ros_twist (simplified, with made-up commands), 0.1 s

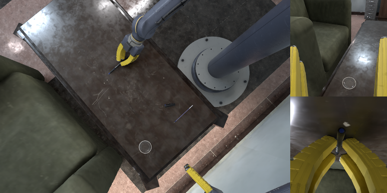R 614 -149 17, 60 25 -76, -38 92 0, 6. L 557 415 299, 74 -67 -7, -67 -74 4, 110. Camera 579 149 982, -2 -9 -100, -95 31 -1

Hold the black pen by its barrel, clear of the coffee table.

right_twist: {linear: {x: -0.101, y: 0.004, z: 0.000}, angular: {x: 0.00, y: 0.00, z: 0.00}}
right_gripper: {position: 0.007}
left_twist: {linear: {x: 0.000, y: 0.000, z: 0.000}, angular: {x: 0.00, y: 0.00, z: 0.00}}
left_gripper: {position: 0.110}
